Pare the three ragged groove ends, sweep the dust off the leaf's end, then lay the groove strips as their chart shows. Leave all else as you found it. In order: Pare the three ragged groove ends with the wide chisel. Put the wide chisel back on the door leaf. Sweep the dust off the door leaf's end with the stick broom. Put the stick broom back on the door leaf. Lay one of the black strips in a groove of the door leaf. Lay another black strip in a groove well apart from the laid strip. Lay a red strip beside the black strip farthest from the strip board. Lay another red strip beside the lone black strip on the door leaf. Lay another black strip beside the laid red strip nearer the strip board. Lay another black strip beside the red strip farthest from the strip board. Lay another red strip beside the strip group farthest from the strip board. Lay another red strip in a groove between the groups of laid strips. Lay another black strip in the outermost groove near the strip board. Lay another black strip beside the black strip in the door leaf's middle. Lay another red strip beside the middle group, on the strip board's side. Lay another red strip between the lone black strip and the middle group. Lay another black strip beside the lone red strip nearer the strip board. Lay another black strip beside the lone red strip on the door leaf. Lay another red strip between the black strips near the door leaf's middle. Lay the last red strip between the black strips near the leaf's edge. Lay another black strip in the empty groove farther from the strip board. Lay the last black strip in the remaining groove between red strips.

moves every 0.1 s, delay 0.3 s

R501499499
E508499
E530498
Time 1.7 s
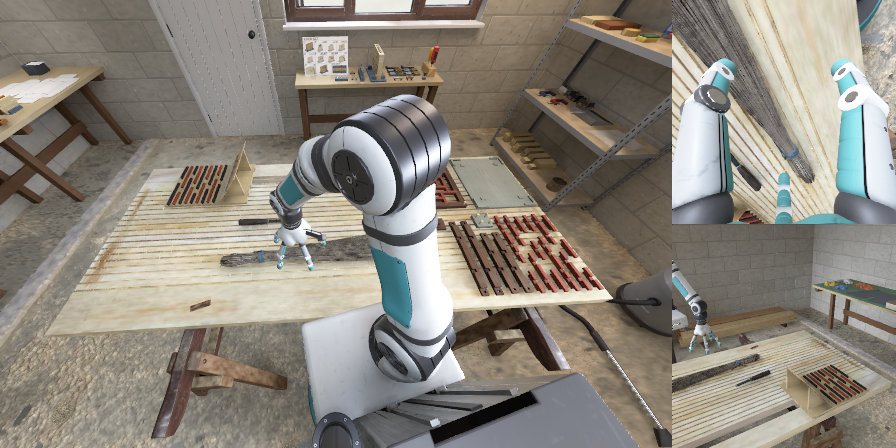C554 R466675353500600500403500474158t500410647i585472647m553573647r447573647l415472647e513539299 E485553

E562496
E595493
E623491
E641490
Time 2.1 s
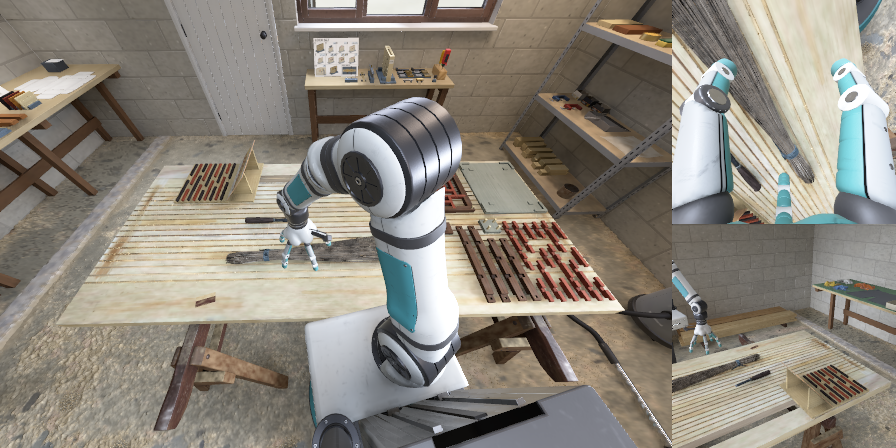C553 R474675355500600500402500481158t500410647i585472647m553573647r447573647l415472647e517539297 E489553

E647489
R501499499 E642490
E625491
E598493
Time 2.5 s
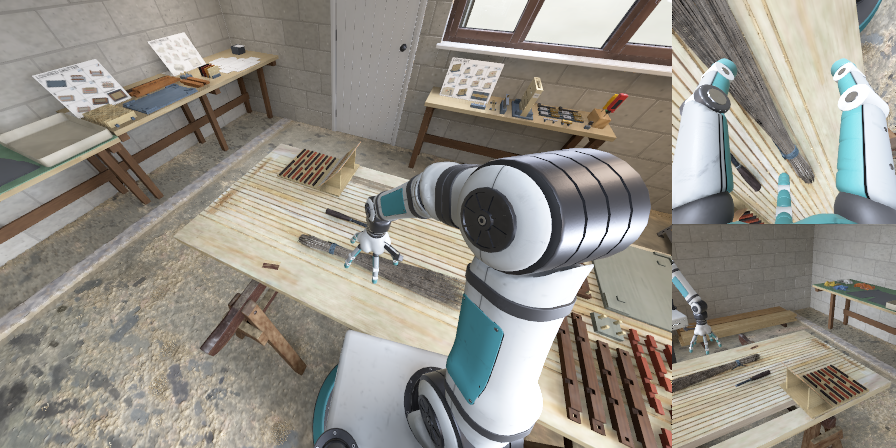C551 R540676349500600500406500533158t500410647i585472647m553573647r447573647l415472647e548540279 E519550

E563495
hold
hold
hold
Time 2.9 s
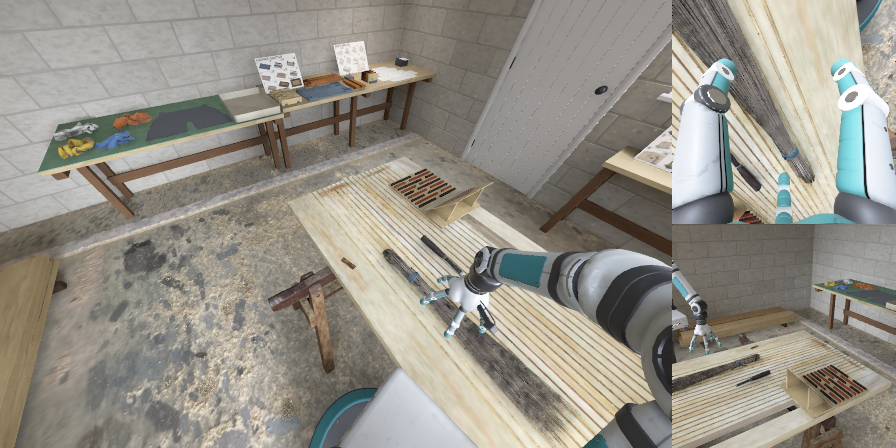C549 R591676316500600500432500573158t500410647i585472647m553573647r447573647l415472647e565541249 E547548

hold
hold
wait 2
B505499500
B515497501
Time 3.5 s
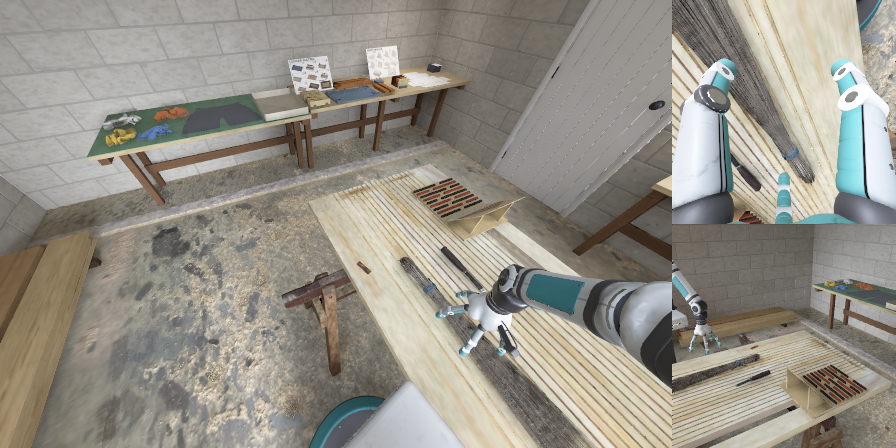C549 R600677305500600500440500580158t500410647i585472647m553573647r447573647l415472647e567541242 E553548

B528495501
B537493501
B539492501
B535493501
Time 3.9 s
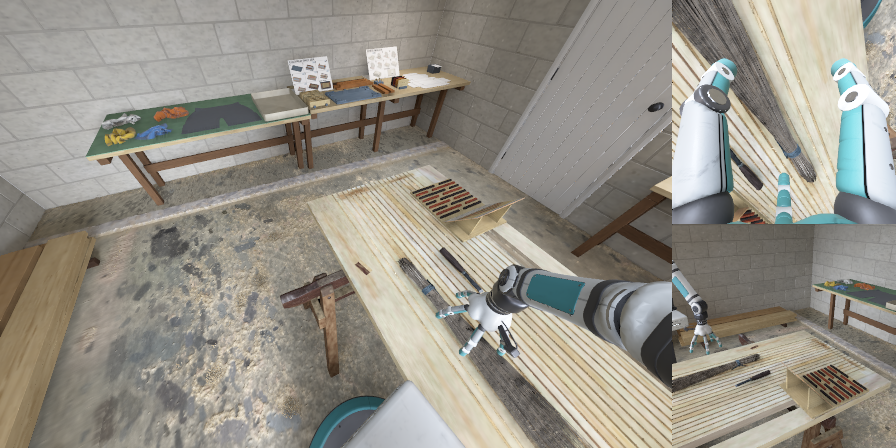C548 R600676305501600500440500580158t500410647i585472647m553573647r447573647l415472647e567541241 E553548

B525495501
B512498501
hold
hold
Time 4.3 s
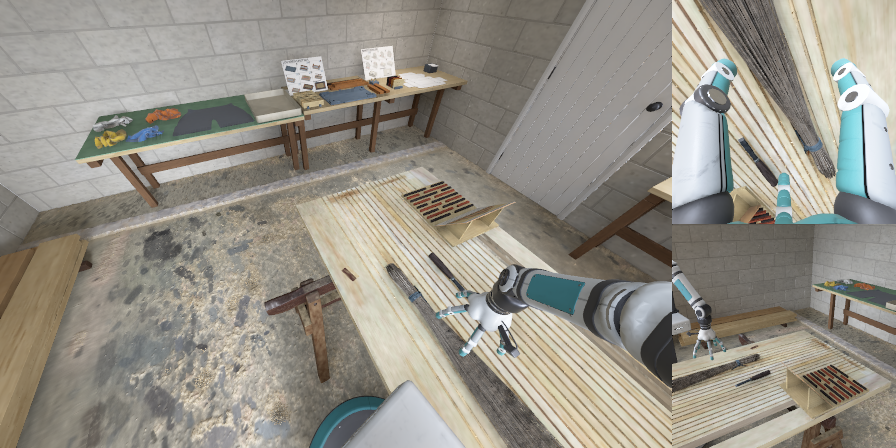C549 R599677305500600500440500580158t500410647i585472647m553573647r447573647l415472647e564541241 E553548

hold
hold
hold
hold
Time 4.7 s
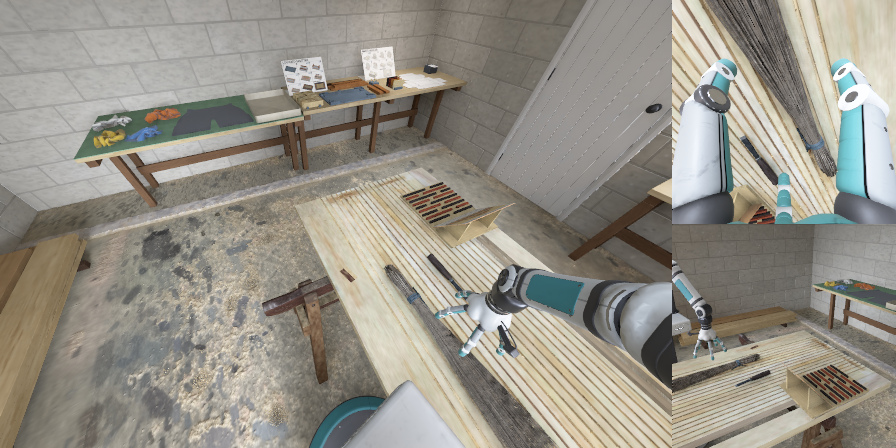C549 R600676305500600500440500580158t500410647i585472647m553573647r447573647l415472647e567541241 E553548

hold
R501501503500504500500t500501500i499500500m499499500r501499500l501500500
R502503509500510500500t500504500i496501500m497496500r503496500l504501500
R504506518500519500500t500508500i493502500m496494500r504494500l507502500
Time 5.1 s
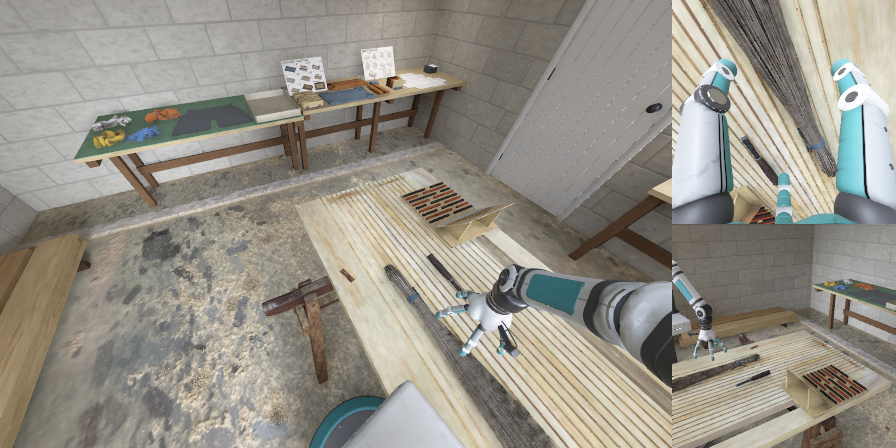C549 R600677305500600500440500580158t500410647i585472647m553573647r447573647l415472647e567541242 E553548

R506509525500526500500t500510500i491503500m495493500r505493500l509503500
R507511530500531500500t500510500i490503500m494492500r506492500l510503500
R507511531501533500500t500508500i490504500m494492500r506492500l510503500
R507511532501533500500t500506500i490504500m494491500r506491500l510504500
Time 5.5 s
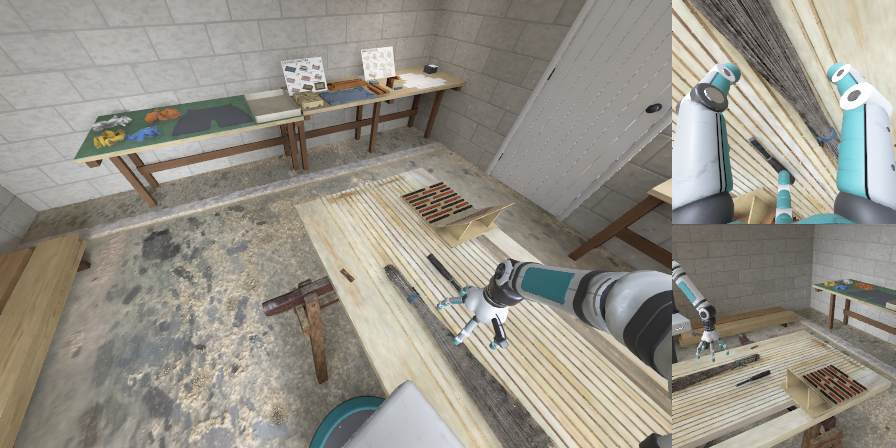C549 R601679311500600499458501591151t500417647i579474647m549567647r451567647l421474647e568543246 E553548

R508511532501533500500t500505500i490504500m494491500r506491500l510504500
R508511532500533500500t500505500i490503500m494491500r506491500l510504500
R507511531500533500500t500506500i490503500m493491500r507491500l510503500
R507511531501532500500t500508500i490503500m493491500r507492500l510503500
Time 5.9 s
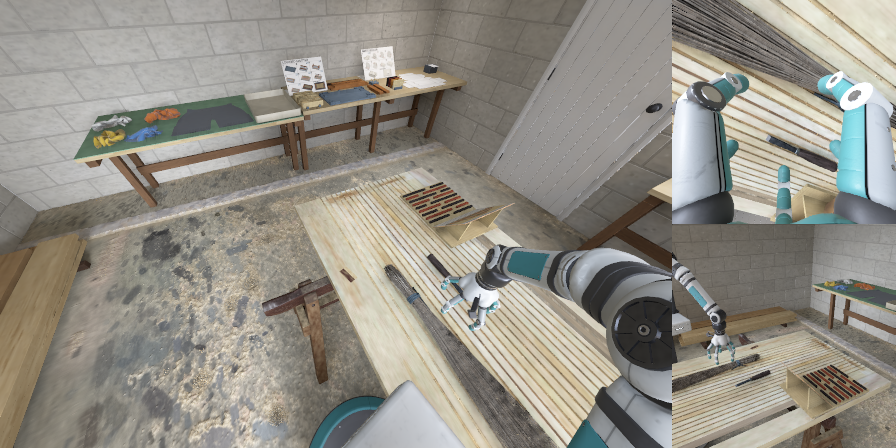C549 R605684325500600499507501600126t500427647i567479647m541557647r459557647l433478647e573550257 E553548

R507511532501532499500t500509500i496501500m497497500r503497500l504501500
R508511532501533499500t500509500i496501500m498497500r502497500l504501500
R508511532501533500500t500503500i499500500m500499500r500499500l501500500
R507511532501533500500t500504499i487504498m492489498r508489498l513504498
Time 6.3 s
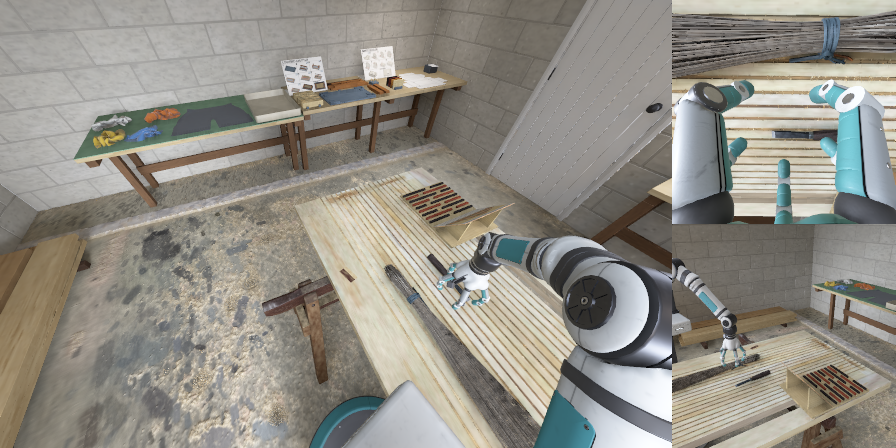C549 R608690339499600499553501585103t500436647i555482647m534546647r466547647l445482647e576560267 E553548

R507511532500533500500t500501500i499500500m499499500r501499500l501500500
R507511531500533500500t500503500i501500500l499500500
R507511531501533499500
R507510530501531499500t500502500
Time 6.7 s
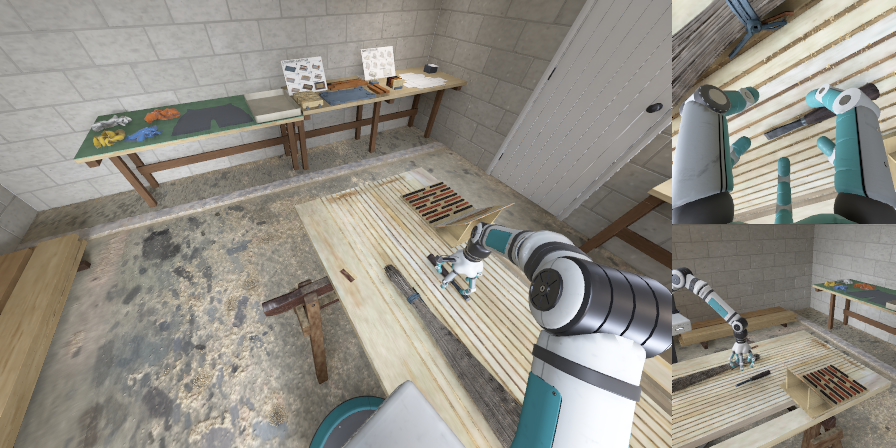C549 R611695354500600499588501548089t500443647i548484646m530541646r470541646l452484646e579571276 E553548

R506509527501528500500
R505507520501521500500
R503503511501513500500
R501500504501506500500
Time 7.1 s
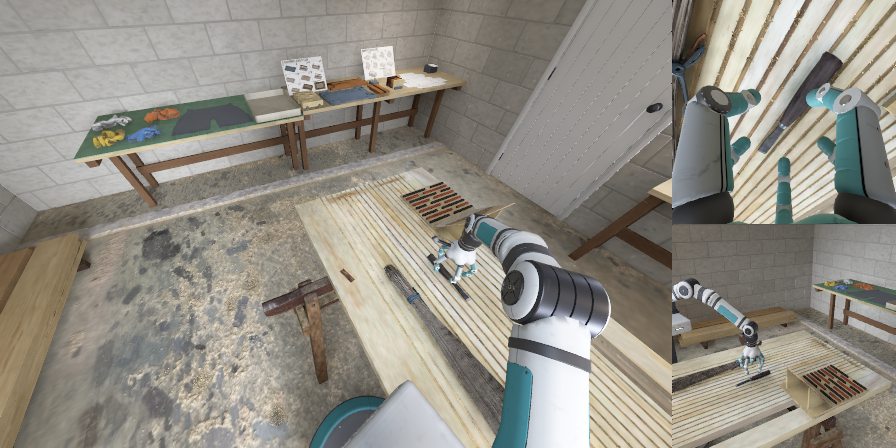C549 R615700368500600499600500502093t500445647i551483647m532544647r468544647l449483647e581586284 E553548

hold
hold
hold
hold
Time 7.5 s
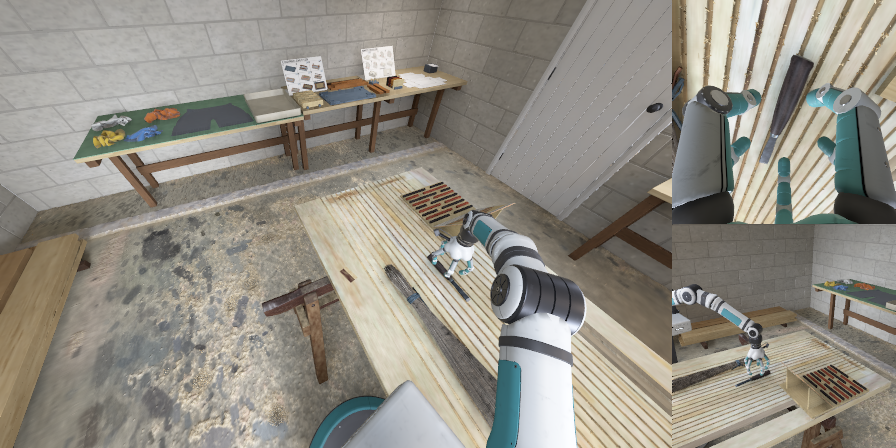C549 R616702372499600500599501485093t500445647i552483647m532544647r468544647l448483647e582594287 E553548

hold
R500498498
hold
R500498498
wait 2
R499503503
R498509508500501499500
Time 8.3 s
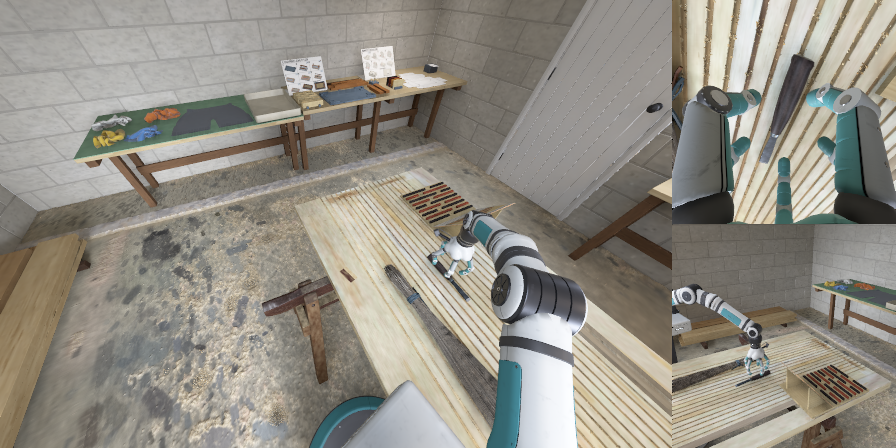C549 R616702372500600500599501485093t500445647i552483647m532544647r468544647l448483647e582594287 E553548

R498517510
R498521510500501500500
R499521505
R499518501
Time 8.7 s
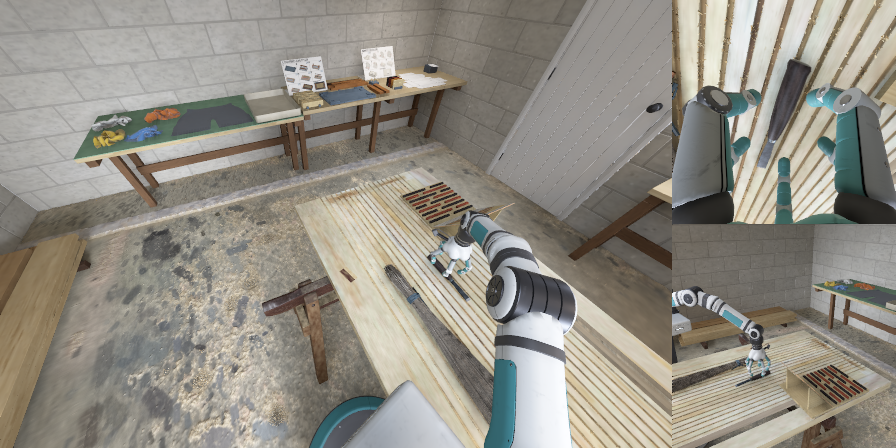C549 R616705375500600500599500484093t500445647i552483647m532544647r468544647l448483647e582597288 E553548

R499511499
R500505499
hold
hold
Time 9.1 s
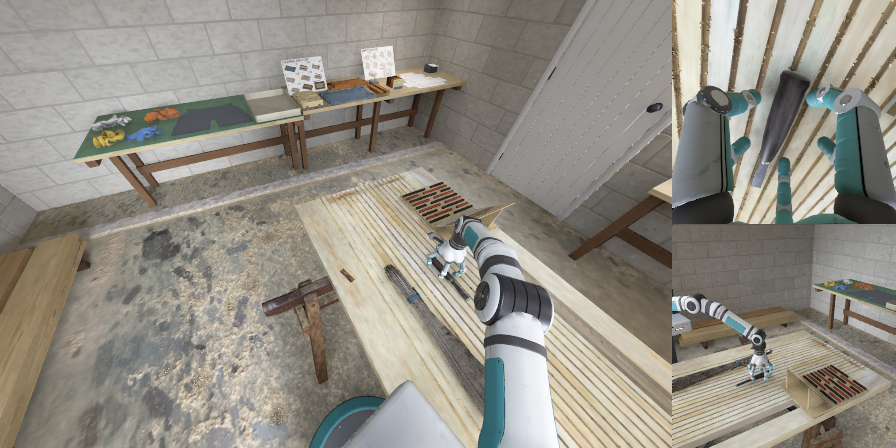C549 R615714377500600499599500484093t500445647i552483647m532544647r468544647l448483647e582607290 E553548

Rt500502500i498500500m499498500r501498500l502500500
Rt500505500i495502500m497496500r503496500l505502500
Rt500508500i492503500m495493500r505493500l508503500
Rt500510500i490503500m494491500r506491500l510503500
Rt500511500i489503500m493491500r507491500l511503500
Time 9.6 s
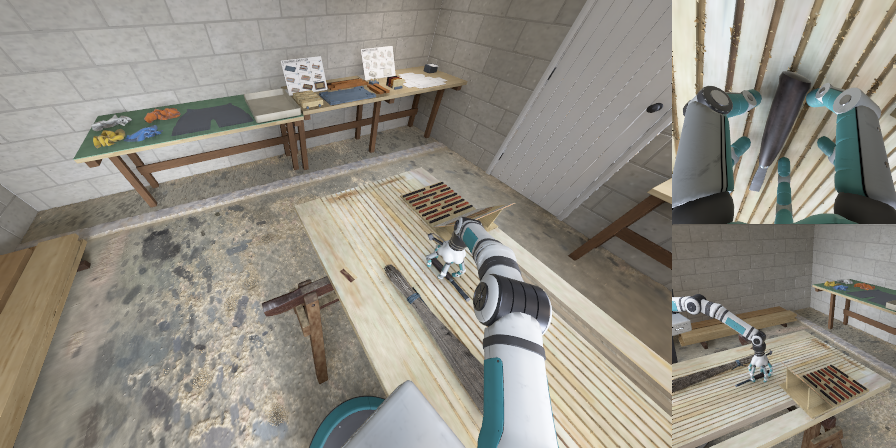C549 R615715377500600500599500484091t500446647i551483647m531543647r469544647l449483647e582609291 E553548

Rt500511500i489503500m493491500r507490500l511503500
Rt500511500i489504500m493491500r507491500l511504500
Rt500501500i488504500m493490500r507490500l511504500
Rt500506497i493501497m496494497r504494497l506502497
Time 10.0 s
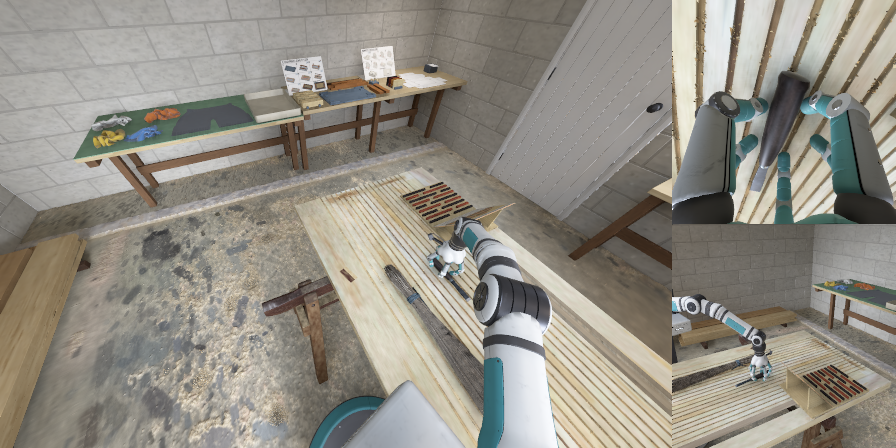C549 R615715377500600500599500484067t500459647i540487647m524534647r476534647l461487647e582609291 E553548

Rt500516493i481503491m489485491r510483491l519506491
Rt500527488i472505484m484478483r515474483l529511482
Rt500526488i469503483m485479484r513473483l531513481
Rt500526488i472496487m490487491r506474487l529515482
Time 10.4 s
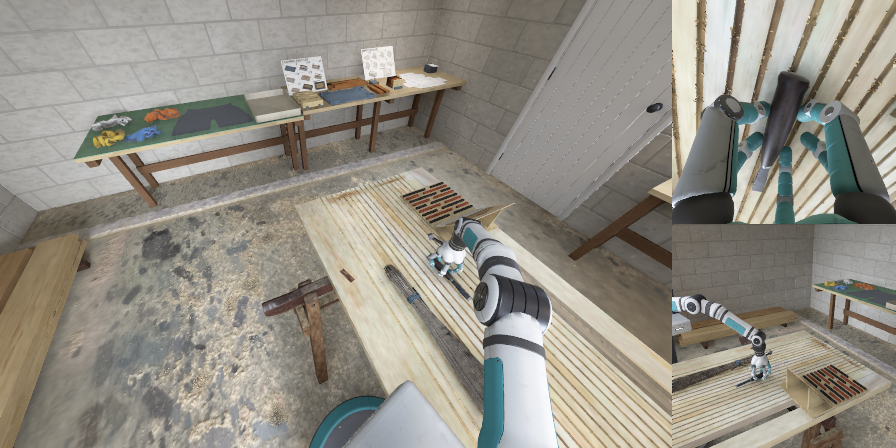C549 R615715377500600500599500484049t500463646i532493646m517523645r483528647l468488647e582609291 E553548

Rt500526487i481490493m492489493r498479492l528518481
Ri483487494r496480493l528520480
R499496498t500526486i482486494m492488492r496479492l529521480
R499492498i482484493m493488491r495479492l529521479
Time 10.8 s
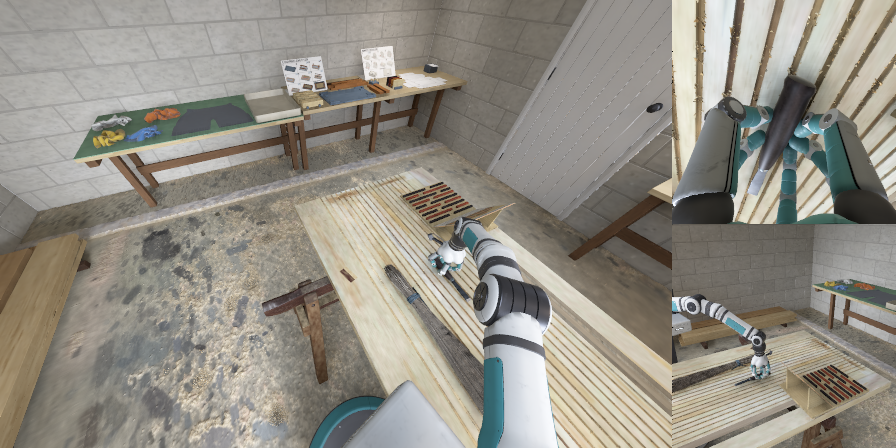C549 R615715377500600500599500484028t500468645i520504639m508512637r496519640l474487644e582609290 E553548

R499484499i482483493r494478492l529522479
R500476499
R500463499t500525487i482481493r492478492l527523479
R500456498i482480493r491477492l527524479
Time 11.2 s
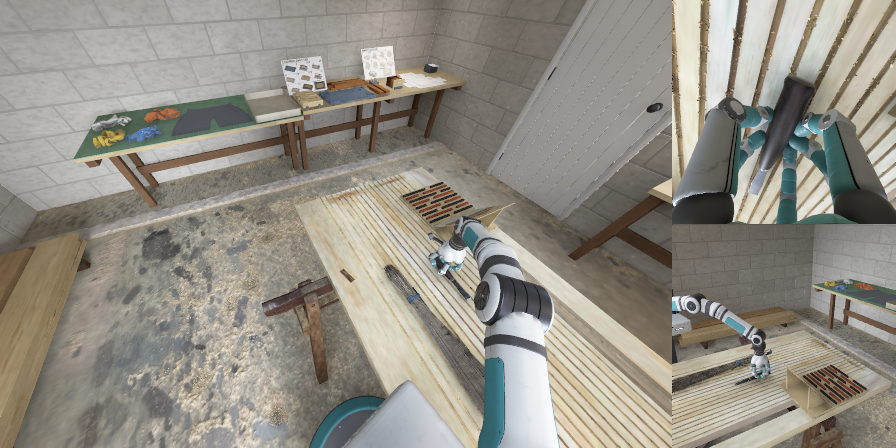C549 R615714377500600500599500484028t500469645i520504641m508512638r496519641l474487644e582607290 E553548

R500460498i482478493m494488491r490477492l526525480
R499471498
R499484499t501525487r488476492l525526480
hold
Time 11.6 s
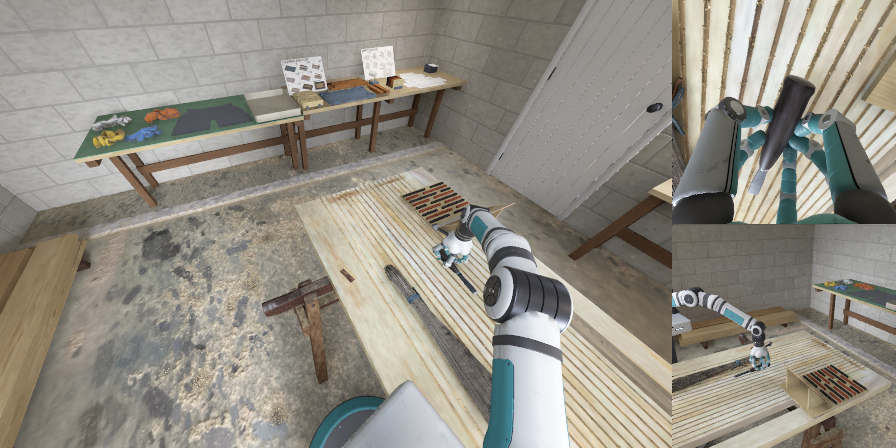C549 R615697377500600500599500484028t500469645i520503641m508511638r496519641l474488644e581598288 E553548

R500499498r487475491l525527479
hold
hold
B496500499
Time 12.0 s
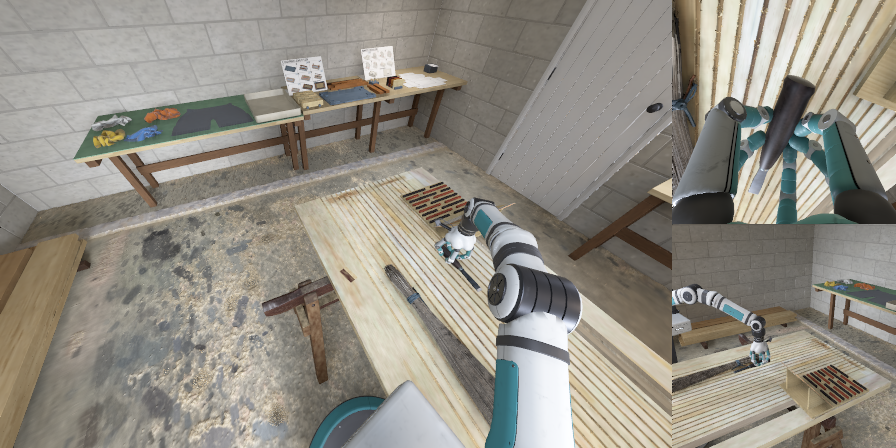C549 R615692377500600500599500484028t500469645i520503641m508511638r496519641l473488644e580594287 E553548

Rt501525486m494487490l525528478 B489501497
R499497498 B481502495
B474503493
Rt501526486m494486489l524529478 B467503491
B460504490
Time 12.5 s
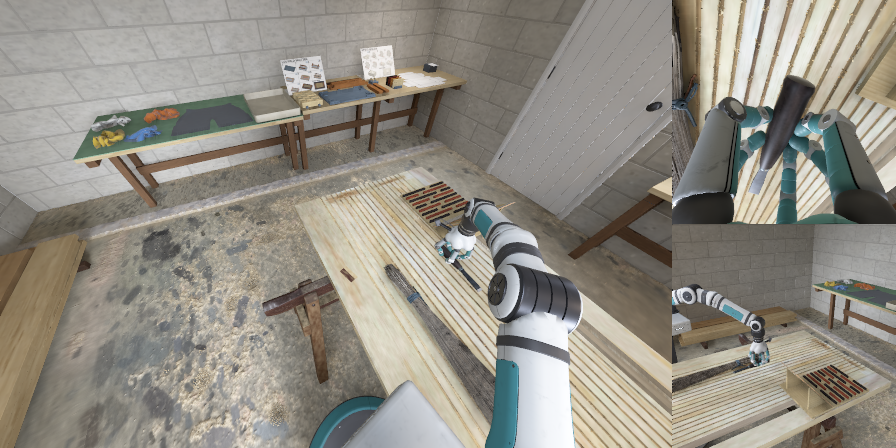C549 R615693377500600500599500484028t500469645i520503641m508511638r496520641l473488644e580594287 E553548

B453504488
B448505486
Rt501526486i482478494m494485489l524530478 B443506485
B439507484
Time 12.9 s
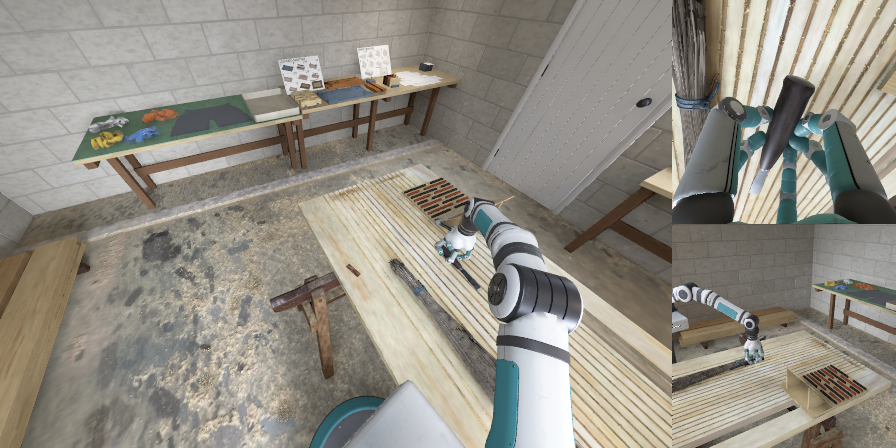C549 R615692377500600500599500484028t500469645i520503641m508512638r496520641l473488644e580594287 E553548

B435507483
B432507482
Rt501526486m493484488l524530478 B430507481
B429508481
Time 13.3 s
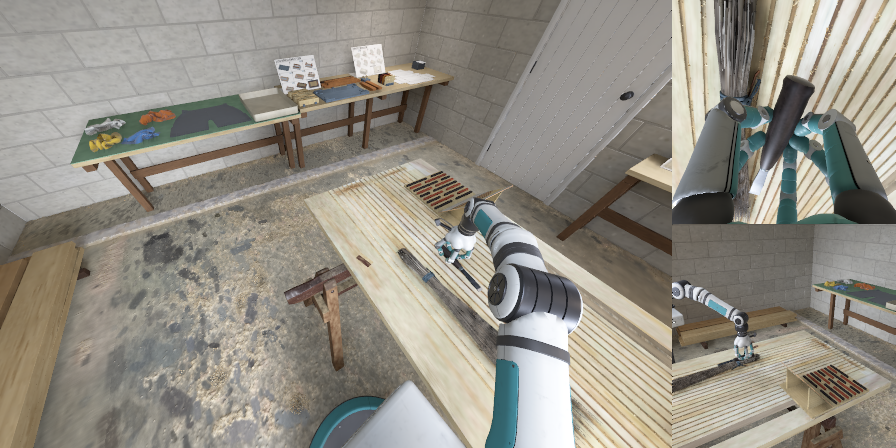C549 R615692377500600500599500484028t500469645i521503641m508511638r496520641l473489644e580594287 E553548

B429508481
B430507482
B431507482
Rt501526486m493484487 B433507482
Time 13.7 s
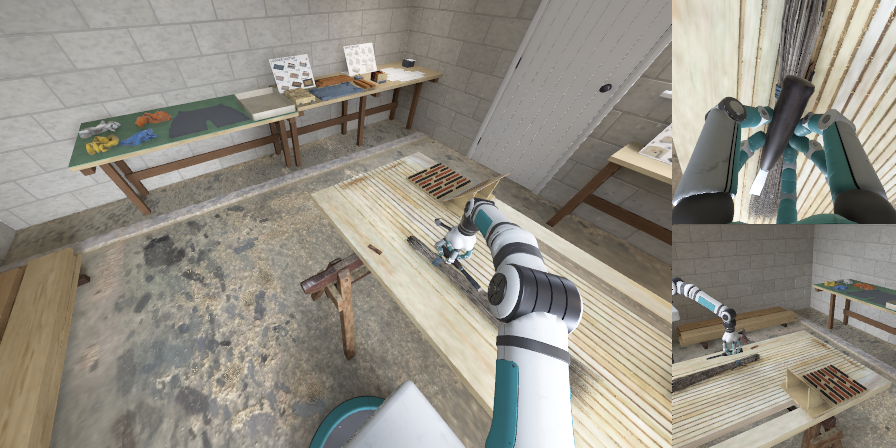C549 R615692377500600500599500484028t500469645i521503641m508511638r496520641l473489644e580594287 E553548

B437507483
B441506484
B445505486
Rt501526486m493483486r487475492 B450505487
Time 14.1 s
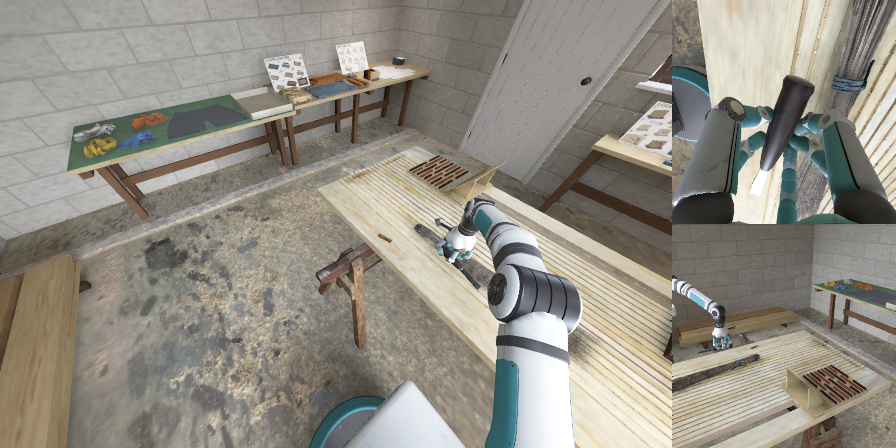C549 R615692377500600500599500484028t500469645i521503641m508511638r496520641l473489644e578594285 E553548

B456505488
B463504490
B470503492
Rt501526485m492483485 B477502494
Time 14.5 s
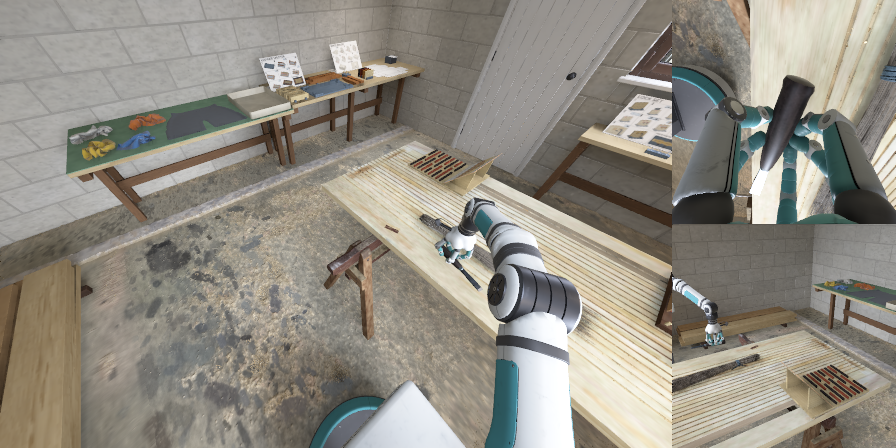C549 R616692377500600500599500484028t500469645i521503641m508511638r496520641l473489644e581594288 E553548

Rt501526485 B484501496
Rt501526485 B492500498
Rt501526485 B498501499
Rt501526485 B500504500
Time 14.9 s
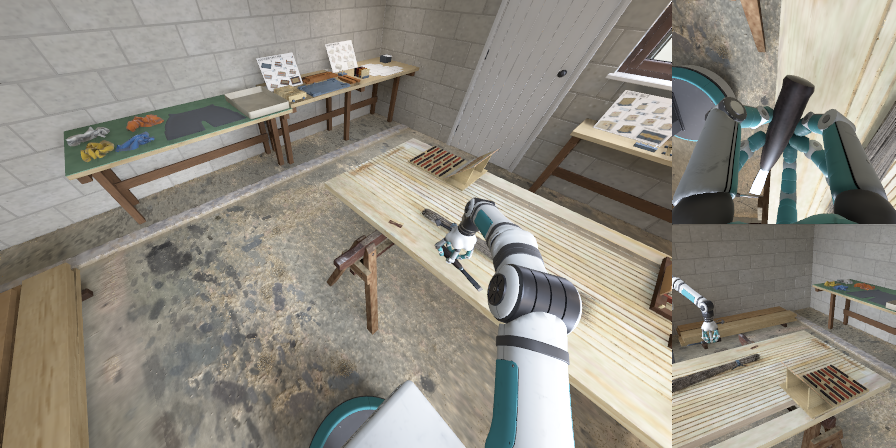C549 R616692377500600500599500484028t500469645i521503641m509511638r496520642l473489644e581594288 E553548

Rt501526485 B500508500
Rt501526485 B499511500
Rt501526485 B498515499
Rt501526485 B498518499
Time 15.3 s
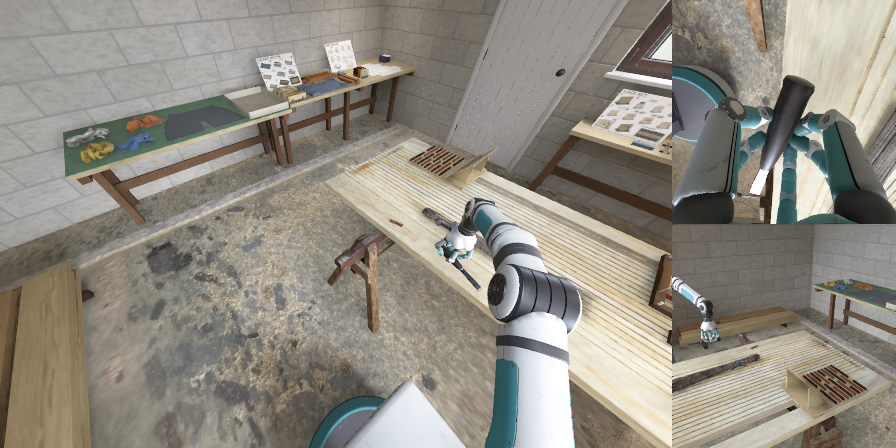C549 R615692377500600500599500484028t500469645i521503641m509511638r496520642l473489644e580595288 E553548

Rt501526485 B498522499
Rt501527485 B498525500
Rt501527485 B498529499
Rt501527485m491483485 B497532499
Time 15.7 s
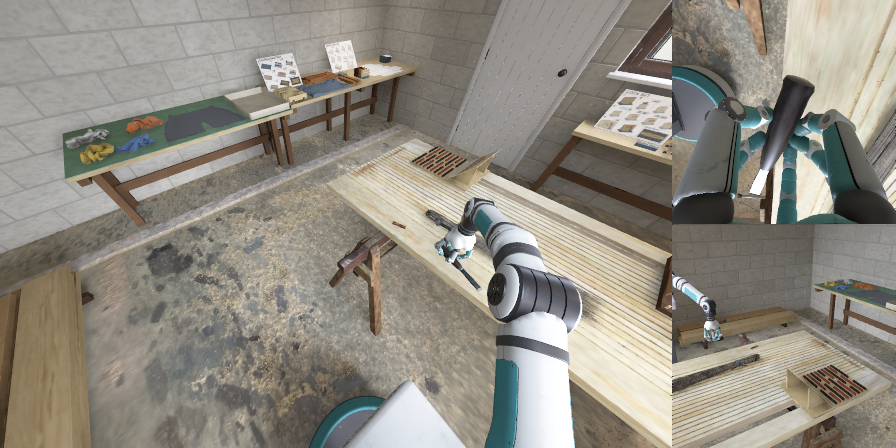C549 R615692377500600500599500484028t500469645i521503641m509511638r496520642l473489644e580594288 E553548

Rt501527485 B497535499
Rt501527485 B497538499
Rt501527485 B497541499
Rt501527485 B496544499
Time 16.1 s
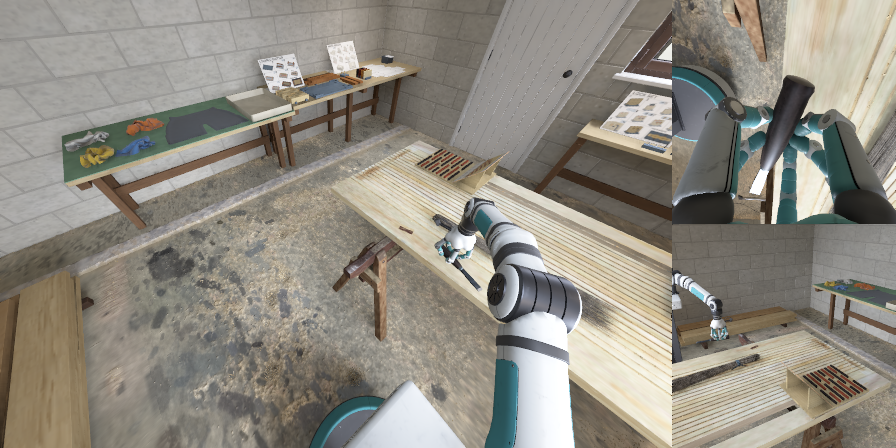C549 R615692377500600500599500484028t500469645i521503641m509511638r496520642l473489644e580594287 E553548

Rt501527485 B496547499
Rt502527485 B496549498
Rt502527485 B495551498
Rt502527485 B495553499
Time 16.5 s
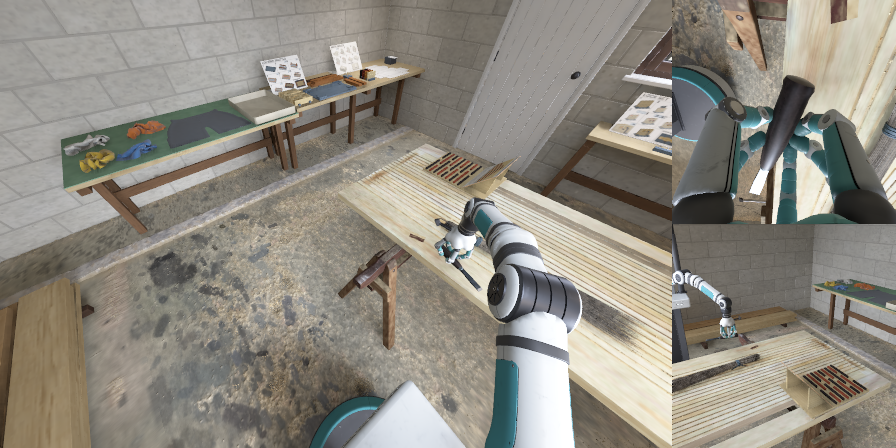C549 R615692377500600500599500484028t500469645i521503641m509511638r496520642l473489644e580594288 E553548

Rt502527485 B495556499
Rt502527485 B495558498
Rt502527485 B495559498
Rt502527485 B495560498
